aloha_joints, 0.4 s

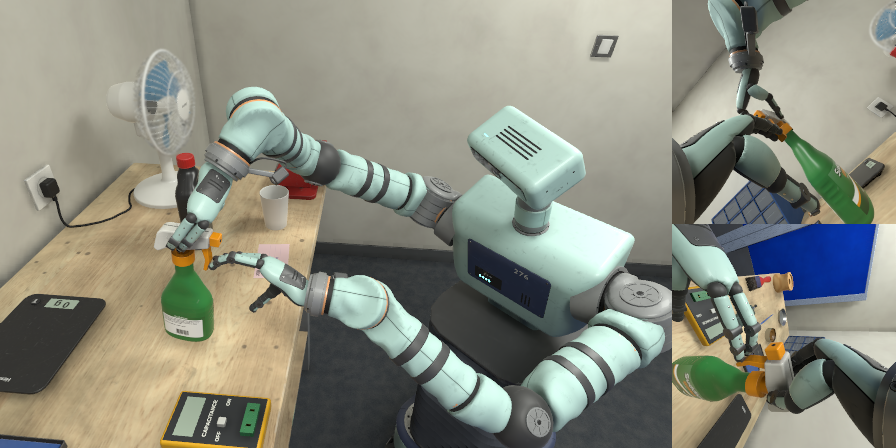R joints 126 57 -58 58 -136 97 124, 721 -242 275, 41 -43 -81, 72 69 0, 18, tips 10 22 104, 16 53 105, 4 53 105. L joints 96 14 -36 77 29 -36 47, 671 -194 190, 59 -64 -50, -34 36 -87, 81, tips 13 11 103, 17 -92 103, 3 -92 105. Torso joints 109. Camera 887 275 647, -55 -62 -56, -76 65 3
[1.667, 0.252, -0.637, 1.337, 0.499, -0.627, 0.813, 1.00, 0.013, 0.011, 0.103, 0.017, -0.092, 0.103, 0.003, -0.092, 0.105, 2.199, 0.988, -1.010, 1.011, -2.366, 1.689, 2.156, 0.23, 0.010, 0.022, 0.104, 0.016, 0.053, 0.105, 0.004, 0.053, 0.105, 0.109]

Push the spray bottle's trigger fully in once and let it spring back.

[1.599, 0.341, -0.625, 1.559, 0.537, -0.759, 0.885, 1.00, 0.013, 0.010, 0.103, 0.018, -0.091, 0.104, 0.003, -0.094, 0.105, 2.204, 0.988, -1.012, 1.018, -2.367, 1.697, 2.159, 0.04, 0.018, 0.048, 0.094, 0.016, 0.036, 0.098, 0.004, 0.045, 0.101, 0.108]
